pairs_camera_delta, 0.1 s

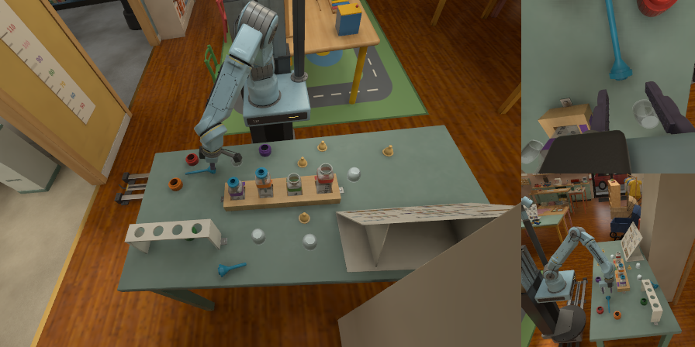R -179 -28 943, -13 56 82, -2 -83 56, 48. Base. Camera 806, -13 -55 -82

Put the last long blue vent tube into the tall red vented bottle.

position x=-4 y=+16 z=+21 rotation rx=+0.1 ry=+0.3 rz=+0.4
